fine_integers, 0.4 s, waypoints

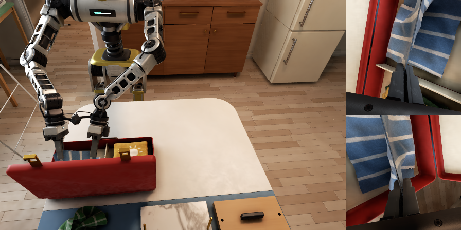R 660 -97 103, 57 12 -81, 81 9 58, 2. L 646 25 102, 59 -16 -79, -81 -9 -58, 2. Base. Camera 1200 312 841, -73 2 -68, 0 100 3
66046,-9665,10349,17730,20120,6921,222,64628,2457,10185,-19517,18828,-8099,236,0,0,0

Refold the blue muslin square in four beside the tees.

64449,-9769,8133,18169,20586,6281,0,63000,2381,8000,-20124,19233,-7606,407,0,-6,-1
